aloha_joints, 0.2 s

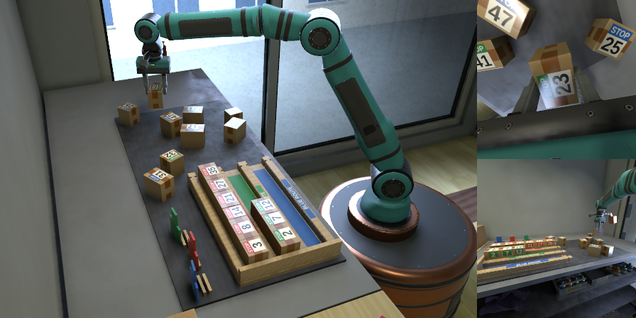R joints 13 26 71 0 83 78, 893 -186 125, 0 0 -100, 100 -2 0, 49. Camera 677 1324 852, -4 -83 -56, -100 5 0
[0.224, 0.459, 1.238, 0.006, 1.443, 1.361, 0.45]

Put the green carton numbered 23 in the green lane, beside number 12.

[0.176, 0.391, 1.293, 0.006, 1.457, 1.104, 0.42]
